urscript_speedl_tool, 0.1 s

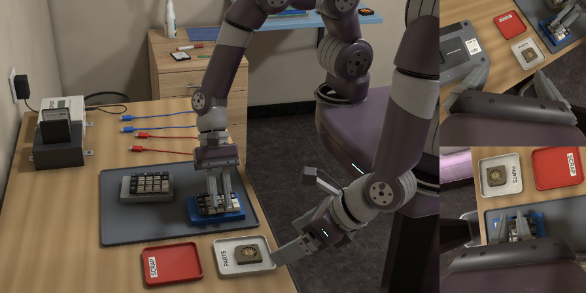R -1 733 1009, 11 83 -55, -98 -1 -21, 20. L 124 654 777, -61 73 30, 48 3 88, 94. Base. Camera 791, 0 51 86, 100 0 0

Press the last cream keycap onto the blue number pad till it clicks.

speedl(in_tool([0.000, 0.000, 0.000, 0.00, 0.00, 0.00]), a=5) # right
rq_move(202) # right
speedl(in_tool([0.000, 0.000, 0.000, 0.00, 0.00, 0.00]), a=5) # left
rq_move(0) # left
set_base([0.000, 0.000, 0.00])
